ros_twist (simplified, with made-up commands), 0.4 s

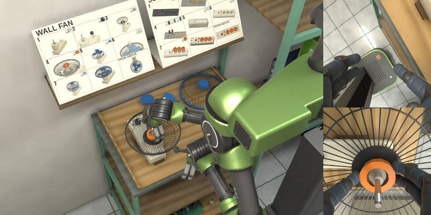R 479 267 1019, -1 0 -100, -99 -10 1, 48, tips 0 -34 145, 12 30 147, -12 33 147. L 265 223 997, 3 21 -98, 79 -61 -10, 51, tips 0 35 145, 12 -34 147, -12 -34 147. Base. Camera -407 675 2354, 57 -29 -77, -47 -88 -1

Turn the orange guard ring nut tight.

right_twist: {linear: {x: 0.000, y: -0.001, z: -0.001}, angular: {x: 0.02, y: -0.01, z: -2.04}}
right_gripper: {position: 0.031}
right_thumb: {thumb_x: 0.000, thumb_y: 0.014, thumb_z: -0.002}
right_index: {index_x: 0.000, index_y: -0.015, index_z: -0.004}
right_middle: {middle_x: 0.000, middle_y: -0.014, middle_z: -0.003}
left_twist: {linear: {x: -0.001, y: 0.000, z: 0.000}, angular: {x: 0.00, y: 0.00, z: 0.00}}
left_gripper: {position: 0.052}
left_thumb: {thumb_x: 0.000, thumb_y: 0.000, thumb_z: 0.000}
left_index: {index_x: 0.000, index_y: 0.000, index_z: 0.000}
left_middle: {middle_x: 0.000, middle_y: 0.000, middle_z: 0.000}
cmd_vel: {linear: {x: 0.000, y: 0.000}, angular: {z: 0.000}}
